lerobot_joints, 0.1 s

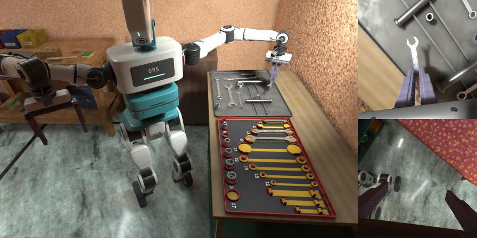R joints 19 112 5 117 -60 101 -153, 298 -411 258, 0 0 -100, 0 -100 0, 128. L joints 82 113 -82 75 -88 91 -96, 172 735 98, 0 1 -100, -85 -52 0, 10. Torso joints 345. Base. Camera 1028 -267 787, -72 30 -63, 43 90 -5
{"right_j1.pos": 19.2, "right_j2.pos": 112.3, "right_j3.pos": 4.6, "right_j4.pos": 116.6, "right_j5.pos": -59.5, "right_j6.pos": 101.2, "right_j7.pos": -153.2, "right_grip.pos": 100, "left_j1.pos": 81.7, "left_j2.pos": 113.2, "left_j3.pos": -81.6, "left_j4.pos": 75.3, "left_j5.pos": -87.7, "left_j6.pos": 91.5, "left_j7.pos": -96.3, "left_grip.pos": 8, "t1.pos": 344.8, "forward.pos": 0.0, "left.pos": 0.0, "turn_left.pos": 0.0}

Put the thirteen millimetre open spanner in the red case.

{"right_j1.pos": 19.0, "right_j2.pos": 112.6, "right_j3.pos": 5.0, "right_j4.pos": 116.3, "right_j5.pos": -59.2, "right_j6.pos": 101.3, "right_j7.pos": -153.4, "right_grip.pos": 100, "left_j1.pos": 82.0, "left_j2.pos": 110.4, "left_j3.pos": -80.5, "left_j4.pos": 82.2, "left_j5.pos": -87.5, "left_j6.pos": 92.6, "left_j7.pos": -97.1, "left_grip.pos": 0, "t1.pos": 342.5, "forward.pos": -0.2, "left.pos": 0.0, "turn_left.pos": 0.0}
